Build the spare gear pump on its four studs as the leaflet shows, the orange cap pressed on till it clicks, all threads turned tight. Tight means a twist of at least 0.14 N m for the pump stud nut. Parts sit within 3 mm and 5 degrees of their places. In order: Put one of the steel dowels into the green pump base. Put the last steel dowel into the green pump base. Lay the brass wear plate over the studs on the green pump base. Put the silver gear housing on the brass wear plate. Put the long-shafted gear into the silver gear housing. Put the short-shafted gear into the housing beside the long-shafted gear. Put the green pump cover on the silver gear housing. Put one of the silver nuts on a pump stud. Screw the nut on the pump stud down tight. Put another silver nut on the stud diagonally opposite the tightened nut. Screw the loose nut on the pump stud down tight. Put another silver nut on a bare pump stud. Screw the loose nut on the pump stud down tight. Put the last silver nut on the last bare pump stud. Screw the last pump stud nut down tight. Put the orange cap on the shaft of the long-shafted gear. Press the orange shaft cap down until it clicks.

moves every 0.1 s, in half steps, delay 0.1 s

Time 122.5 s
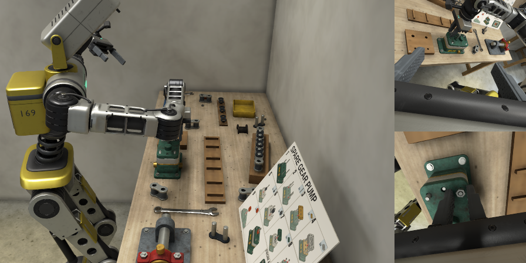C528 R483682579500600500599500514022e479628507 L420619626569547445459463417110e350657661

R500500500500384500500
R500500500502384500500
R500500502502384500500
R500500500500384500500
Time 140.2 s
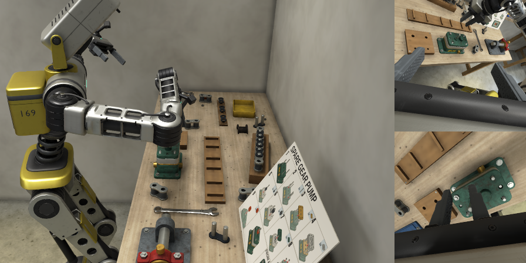C528 R490664566525596512471520406028e479624488 L420619627569547445459463417110e350657661

R527482438488432457500e475494414
R525480440486440459500e469498413
R525480444485448463500e466490425
R520482456488464473500
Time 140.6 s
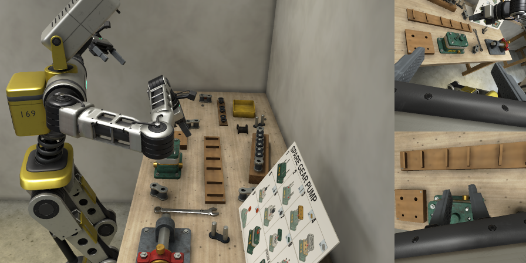C528 R496660553545586523526512404028e474622469 L420619627569547445459463417110e350657661

R513488469491478483500
R507492485495490492500
hold
R500500500500500500500
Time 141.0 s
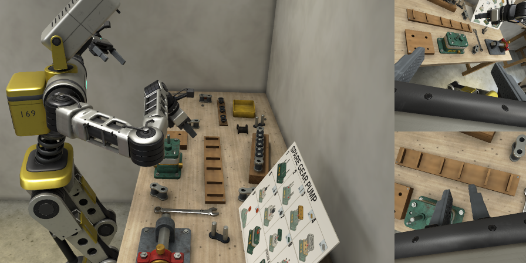C528 R499657545553580527545500411028e469620459 L420619626569547445459463417110e350657661

hold
B499500499
B490500489
B476501472
L496498498 B461502455
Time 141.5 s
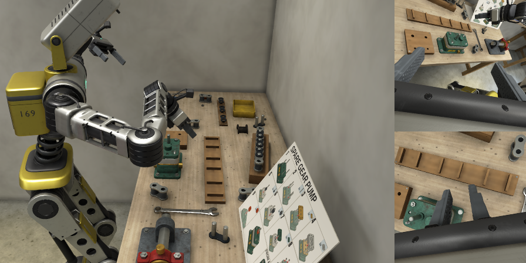C528 R498657544553581526544500410028e467620458 L421619626568547444458463417110e350657661

R494496495 B453502446
B454502447
B464501458
R504502502 B479500476
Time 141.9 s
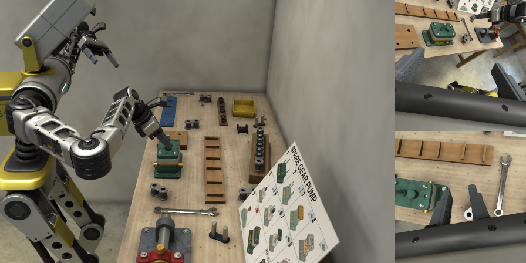C528 R477656523557580518530500405028e434620443 L412619616559547435446463424110e349657662

hold
R506504503
hold
L498500500
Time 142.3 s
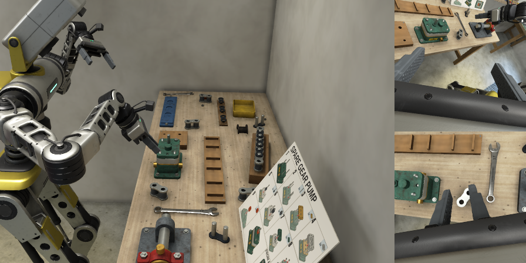C528 R471657518557580515526500403028e424620440 L410619613556547432443463427110e348657662

hold
hold
hold
R500490476
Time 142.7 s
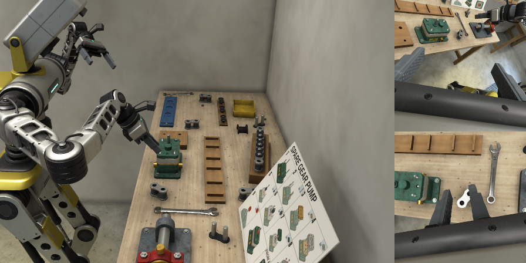C528 R471657518557581515526500403028e425620440 L410619613556547432443463427110e348657662

R501480448
R501474416
R499472394
R498476379
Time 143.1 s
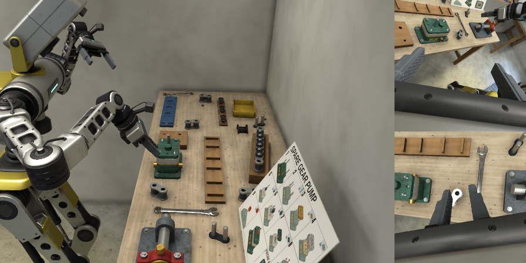C528 R471653505557580515526500403028e416619432 L410619613556547432443463427110e348657662

R497482375
R495492373500502498500
R495498373
R495506373
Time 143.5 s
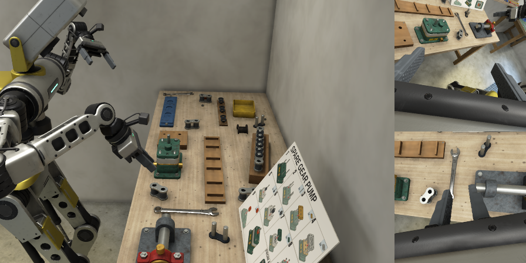C528 R470649478558580515525500403028e391617419 L410619613556547432443463427110e348657662

R495510373
R495518373
R497524375
R499532377e456498498
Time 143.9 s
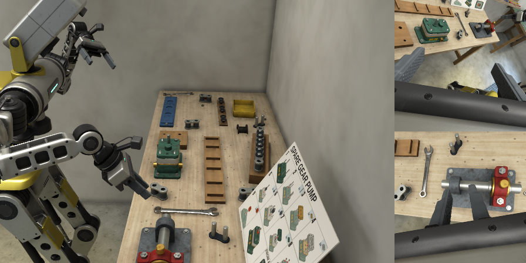C528 R469652450558580515525500403028e371615416 L410619613556547432443463427110e348657662

R498540379500502498500e470502501
R500548382e484504501
R502560388
R507572396
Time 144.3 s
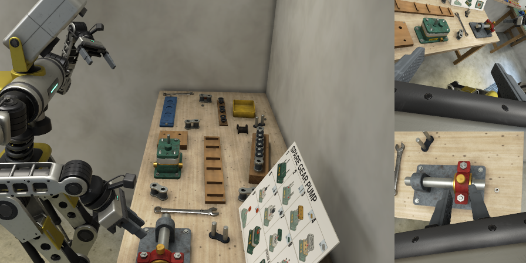C528 R469662424559579515524501403028e364615416 L410619613556547432443463427110e348657662

R512582409
R518590427
R520592450
R521578472
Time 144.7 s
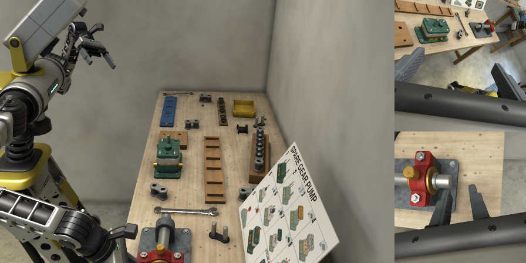C528 R472680405559579515524501403028e371617416 L410619613556547432443463427110e348657662

R517558487
R512538497
R508526501
R504514502
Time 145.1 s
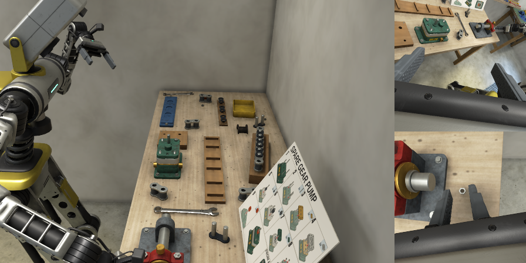C528 R475691402559579515525500403028e379620417 L410619613556547432443463427110e348657662

R502504502500502498500
hold
hold
hold
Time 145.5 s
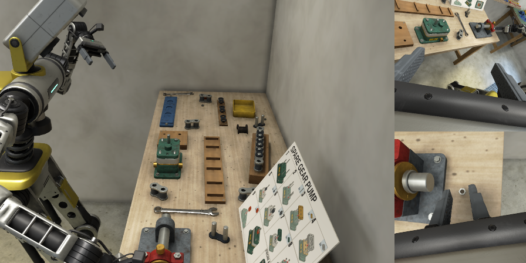C528 R475693403560579515524500403028e380620417 L410619613556547432443463427110e348657662

hold
R502498502
hold
R502498502
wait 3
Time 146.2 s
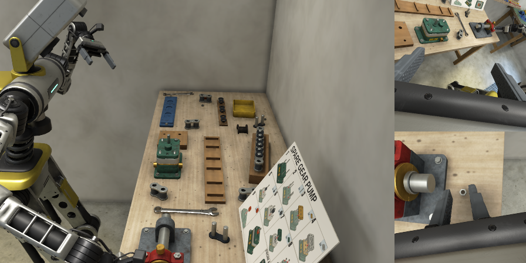C528 R476692403560579515524500403028e380620417 L410619613556547432443463427110e348657662

R500502498500494502500
R502506498500486502500
R504512498500476502500
R504518500500470500500
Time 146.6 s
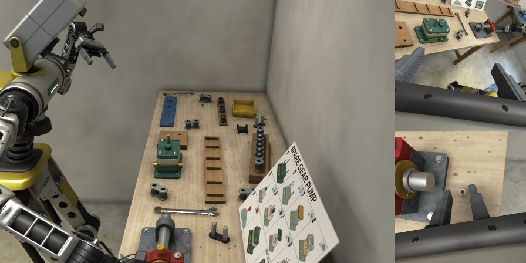C528 R476693403558579519531500405028e382621417 L410619613556547432443463427110e348657662

R506522503500472500500
R508526503500476500500
R508528505500484500500
R508528505500490498500e529512511
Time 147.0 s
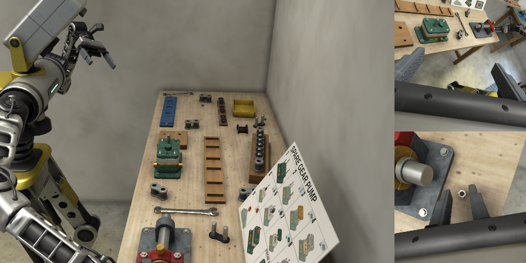C528 R477698403553579530549501413028e390625419 L410619613556547432443463427110e348657662

R506524505
R506518503
hold
R502502500500502500472
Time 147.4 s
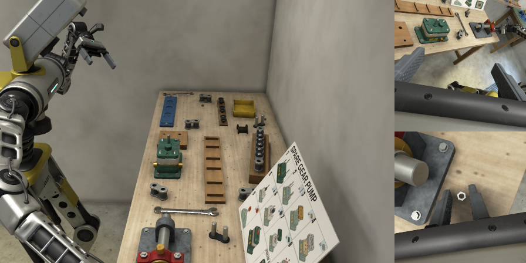C528 R478703404553579532551500414028e395627421 L410619613556547432443463427110e348657662

hold
hold
hold
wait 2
R500486500
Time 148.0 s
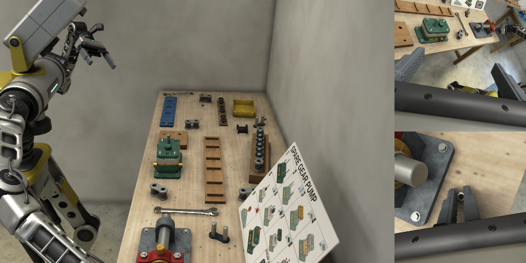C528 R479703404553579531551500414012e395627421 L410619613556547432443463427110e348657662

R500472500
R500458498
R500448498500498500500
R500432498
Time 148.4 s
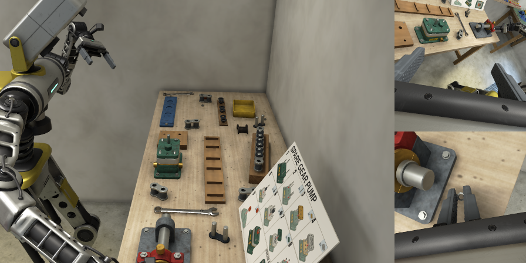C528 R479696404553579531551500414012e392625420 L410619613556547432443463427110e348657662

R500418502500498500500
R498410520
R494410542500496502500
R490422571500494502500
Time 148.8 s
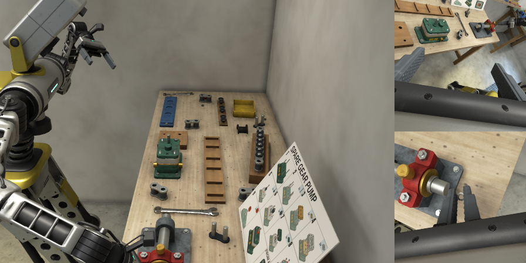C528 R478678407552579532552500415012e386620418 L410619613556547432443463427110e348657662

R486440595500494500500
R484458611502494500500
R486470619502494500500
R487482625502494500500
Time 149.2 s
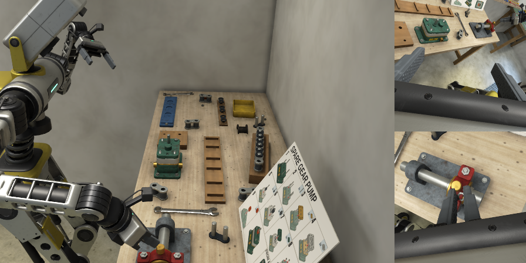C528 R475666428551579534556500417012e377617416 L410619613556547432443463427110e348657662

R487490629502494500500
R487496631502492500500
R487500631500492500500
R489504631500494502500
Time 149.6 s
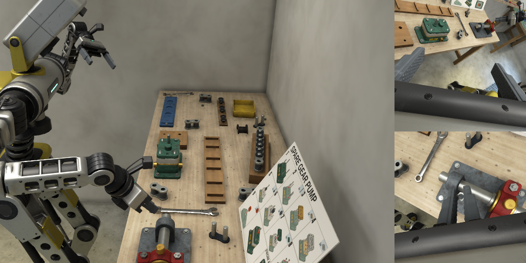C528 R473664456549579536560500420012e376617416 L410619613556547432443463427110e348657662

R491506632502494502500
R491510630502494500500e563502512 Le502500500
R491512630500494500500e577498517
R493512628500494500500
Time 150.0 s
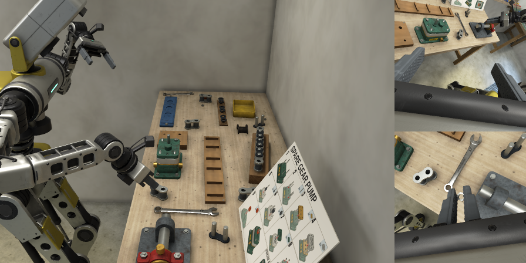C528 R470666484547580538563500423012e386618418 L410619613556547432443463427110e348657662

R495516628502494500500
R495518628502496500500
R497518628500496500500
R499518628500496500500e604514575
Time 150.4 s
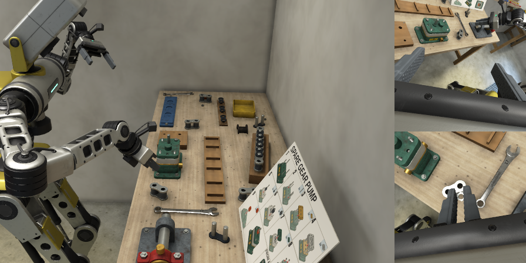C528 R469669513545580540566500425012e407619426 L410619613556547432443463427110e348657662

R499520628502496500500e597512585
R499522624502496500500
R502522617
R502516597500498500500
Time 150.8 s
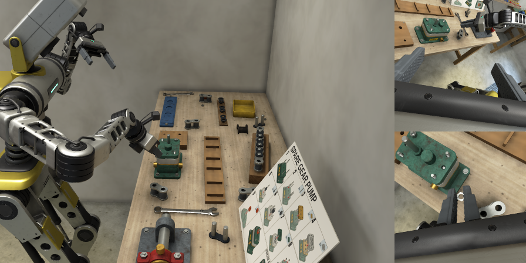C528 R469674540544580542569500427012e428623444 L410619613556547432443463427110e348657662

R502512572
R502510550
R503508536e515502531
R500504520
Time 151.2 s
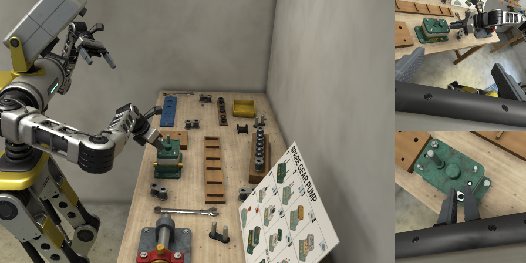C528 R470676555544580542569500428012e437627460 L410619613556547432443463427110e348657662

R501502506500498498500
R500500498
hold
hold
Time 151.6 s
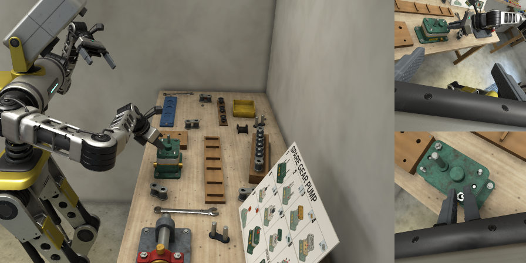C528 R470677556544579543570500428012e438627462 L410619613556547432443463427110e348657662

R502502500
R504504498502502500500
R502506498
R500508498
R500508500
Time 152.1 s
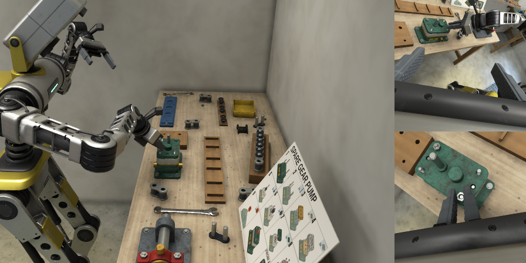C528 R471678556544579543569501428012e438627461 L410619613556547432443463427110e348657662

R500508500
R500508500
R500510500
hold
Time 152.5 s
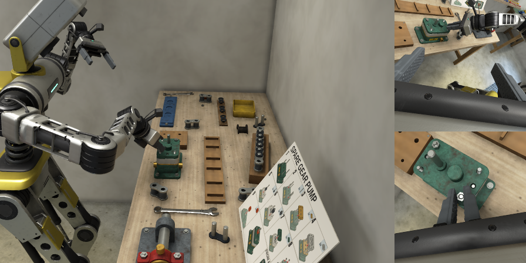C528 R471679556544579543569501428012e438628461 L410619613556547432443463427110e348657662

R500502498
hold
hold
R500502498500500500510
R500502498496500504500
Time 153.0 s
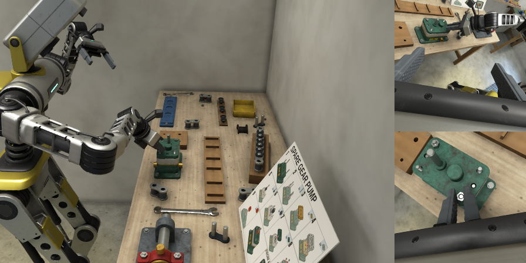C528 R471680556544579543569501428013e438629462 L410619613556547432443463427110e348657662

R502500500482500519500
R502498502467498531500
R496498500455480534500
R494500497449458532500
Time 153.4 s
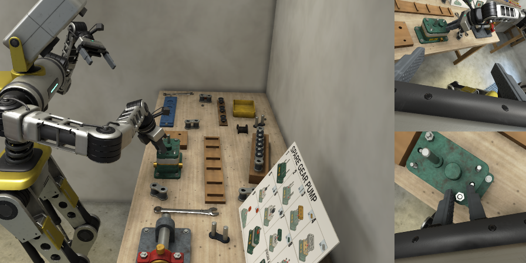C528 R471680556530591529571499429022e441624468 L410619613556547432443463427110e348657662

R492504495449432532500
R492506495453410530500
R494504495472396518500
R498500498492388505500
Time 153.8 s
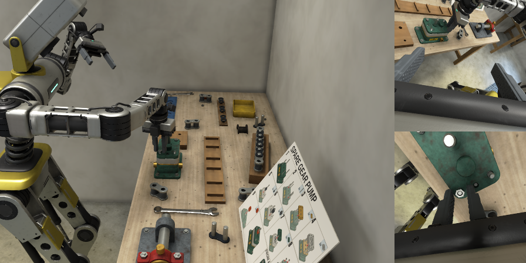C528 R469681555501600502598500478022e445618485 L410619613556547432443463427110e348657662

R500500498500386500500
R502500500500386498500
R502500500502386498500
R500500500502384500500
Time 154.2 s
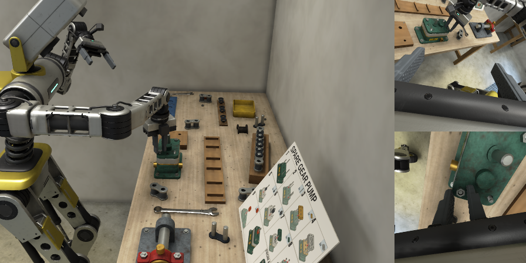C528 R469681555500600500581500559022e445618488 L410619613556547432443463427110e348657662

R500500500500384500500
R500500500500386498500
R500500500502386498500
R500500500500386500500
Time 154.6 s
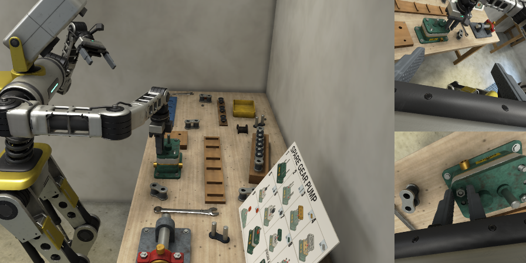C528 R469681555500600500508500600022e445619488 L410619613556547432443463427110e348657662

R500500500500386500500
R500500500500392500500
R500502500500432500500
R500502500500476500478
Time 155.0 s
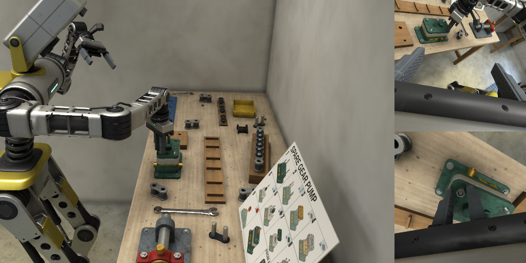C528 R469681555500600500434500575022e445619488 L410619613556547432443463427110e348657662

R500500500
R500500500500510500500
R500500498500548500500
R500500498500590500500
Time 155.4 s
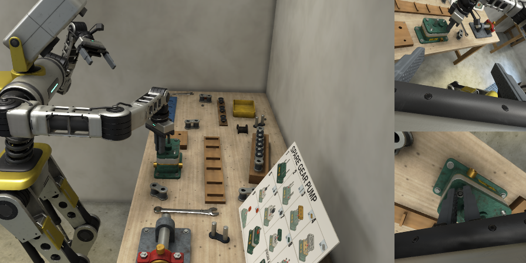C528 R469681555500600500436500577012e445619488 L410619613556547432443463427110e348657662

R500502498500610500500
R500502498498612502500
R500502498498612502500
R500502498500614500500
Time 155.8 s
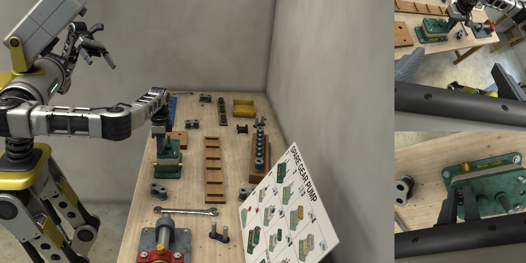C528 R469681555500600500511500599012e445619488 L410619613556547432443463427110e348657662

R500502498500614500500
R500502498498614502500
R500502498498614502500
R500502498498614500500e500492500
